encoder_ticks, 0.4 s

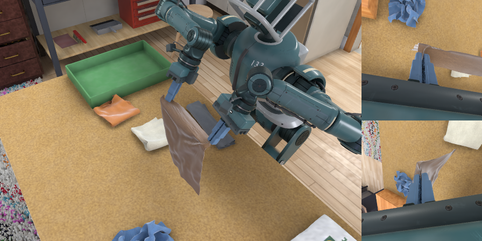R joints 124 6 -90 86 -86 91 145, 469 49 306, 49 -1 -87, -79 -42 -44, 3. L joints 133 64 -99 109 -78 86 47, 459 279 317, 49 -13 -86, -1 -99 15, 3. Torso joints 278. Base. Camera 871 787 999, -37 -62 -69, -86 51 1
3457,2116,1026,3026,1073,3089,3697,3,3564,2781,922,3283,1165,3028,2587,3,278,0,0,2048

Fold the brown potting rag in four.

3389,2079,982,2872,1017,3031,3571,4,3488,2702,906,3150,1125,2964,2528,4,278,0,0,2048
